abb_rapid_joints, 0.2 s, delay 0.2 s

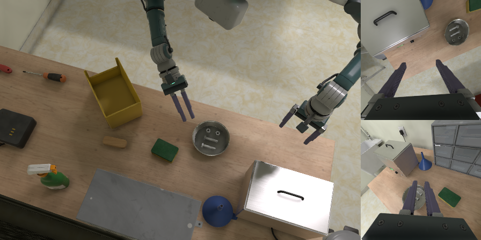R joints -3 17 -28 89 -132 29 -19, 352 -35 233, 57 59 -57, 50 -80 -32, 19. L joints 34 63 -52 95 -112 72 6, 325 312 288, 8 -7 -99, -35 -94 4, 80. Torso joints 866. Camera 800 71 1250, -39 -11 -92, -30 95 1
T_ROB_R: MoveAbsJ [-3.3,17.1,-27.5,88.9,-132.0,29.1,-18.9], vmax, fine, tool0;
T_ROB_R: g_MoveTo 18.9;
T_ROB_L: MoveAbsJ [34.1,63.1,-52.2,95.5,-112.3,72.1,5.9], vmax, fine, tool0;
T_ROB_L: g_MoveTo 80.0;
Set_torso [865.9];

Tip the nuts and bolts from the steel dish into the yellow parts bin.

T_ROB_R: MoveAbsJ [-3.5,17.1,-27.3,90.0,-132.9,29.8,-18.1], vmax, fine, tool0;
T_ROB_L: MoveAbsJ [34.0,63.2,-51.9,95.7,-112.2,72.5,5.9], vmax, fine, tool0;
Set_torso [823.0];
